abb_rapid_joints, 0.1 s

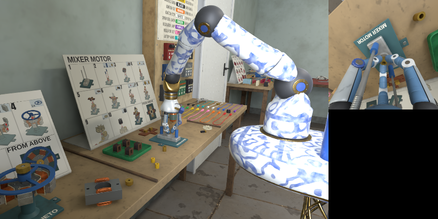R joints -27 51 -45 102 49 48 -71, 529 -42 52, 0 0 -100, 87 49 0, 10, tips 0 -11 146, 11 7 146, -13 7 146. Torso joints 555. Base. Camera 44 875 412, 48 -84 -25, -87 -50 3
MoveAbsJ [-27.5,51.5,-44.9,102.3,48.7,47.7,-71.2], vmax, fine, tool0;
g_MoveTo 10.0;
Set_thumb [0.0,-10.9,145.9];
Set_index [11.0,7.2,146.0];
Set_middle [-13.1,7.2,145.7];
Set_torso [554.8];
Set_base [0.0,0.0,0.0];

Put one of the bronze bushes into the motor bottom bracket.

g_MoveTo 0.0;
Set_thumb [-0.5,-8.4,145.0];
Set_index [8.0,5.7,145.0];
Set_middle [-9.1,5.7,144.2];
Set_base [-0.1,0.2,0.0];
